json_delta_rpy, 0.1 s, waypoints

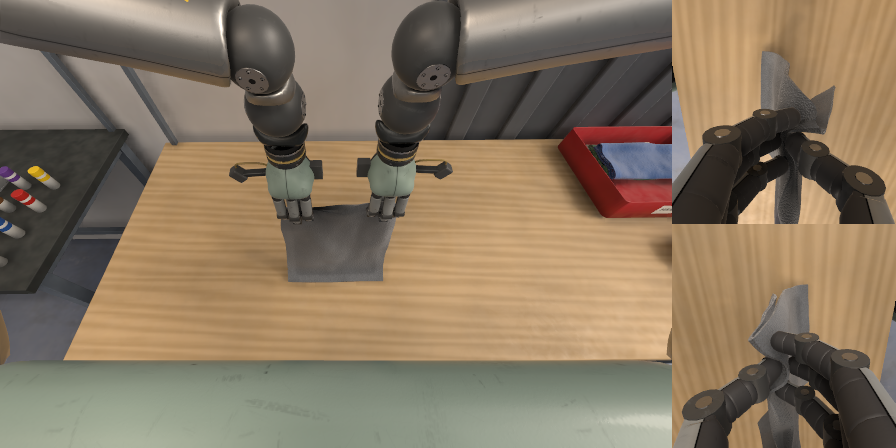R 446 -91 1064, 0 1 -100, -100 -1 0, 3, tips 0 -11 145, 23 0 145, 0 10 147, -23 -2 146. L 440 74 1062, 0 -1 -100, 100 0 0, 2, tips 0 10 145, 23 3 145, 0 -9 148, -23 -2 145. Base. Head 0 57. Camera 126 0 1508, 54 0 -84, 0 -100 0

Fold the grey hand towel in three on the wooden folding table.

{"right": {"position": {"x": -25.4, "y": -1.2, "z": 40.9}, "rotation": {"roll": -0.1, "pitch": 0.2, "yaw": 0.3}, "grip": 0.00, "thumb": {"thumb_x": 0.0, "thumb_y": 10.2, "thumb_z": -4.5}, "index": {"index_x": 0.0, "index_y": -0.8, "index_z": -0.4}, "middle": {"middle_x": 0.0, "middle_y": -6.7, "middle_z": -2.3}, "ring": {"ring_x": 0.0, "ring_y": -3.7, "ring_z": -1.8}}, "left": {"position": {"x": -24.9, "y": 0.8, "z": 40.3}, "rotation": {"roll": 0.0, "pitch": -0.5, "yaw": 0.0}, "grip": 0.00, "thumb": {"thumb_x": 0.0, "thumb_y": -10.6, "thumb_z": -4.9}, "index": {"index_x": 0.0, "index_y": 0.4, "index_z": 0.0}, "middle": {"middle_x": 0.0, "middle_y": 8.9, "middle_z": -3.2}, "ring": {"ring_x": 0.0, "ring_y": 1.5, "ring_z": -0.5}}, "base": {"forward": 0.4, "left": 0.7, "turn_left": 0.0}, "head": {"pan": -0.4, "tilt": 0.0}}
